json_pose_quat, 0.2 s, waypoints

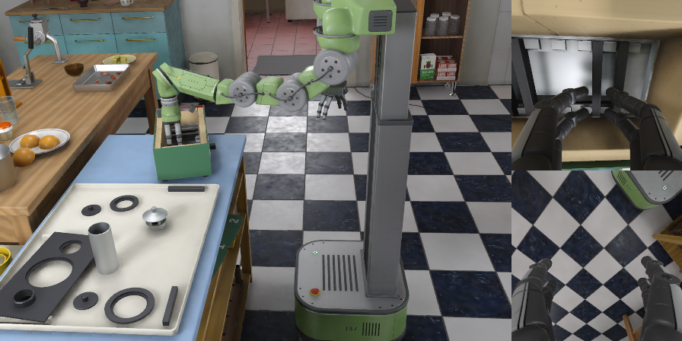R 65 -597 724, 0 0 -100, 69 72 0, 126, tips 18 -74 147, 18 74 147, -18 74 147, -18 -74 147. L 660 32 880, -2 4 -100, -23 97 4, 24, tips 18 20 147, 18 -20 147, -18 -20 146, -18 20 147. Base. Camera 142 1792 1756, 11 -86 -49, -99 -10 -5
{"right": {"position": [0.065, -0.597, 0.724], "rotation": [0.002, -0.373, -0.928, -0.002], "gripper": 0.126, "thumb": [0.018, -0.074, 0.147], "index": [0.018, 0.074, 0.147], "middle": [-0.018, 0.074, 0.147], "ring": [-0.018, -0.074, 0.147]}, "left": {"position": [0.660, 0.032, 0.880], "rotation": [0.006, 0.114, -0.993, -0.021], "gripper": 0.024, "thumb": [0.018, 0.020, 0.147], "index": [0.018, -0.020, 0.147], "middle": [-0.018, -0.020, 0.146], "ring": [-0.018, 0.020, 0.147]}, "base": [0.000, 0.000, 0.000]}

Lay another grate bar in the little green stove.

{"right": {"rotation": [0.001, -0.373, -0.928, -0.001]}, "left": {"position": [0.660, 0.033, 0.923], "rotation": [0.007, 0.114, -0.993, -0.021], "gripper": 0.054, "thumb": [0.018, 0.037, 0.147], "index": [0.018, -0.037, 0.147], "middle": [-0.018, -0.037, 0.146], "ring": [-0.018, 0.037, 0.147]}}
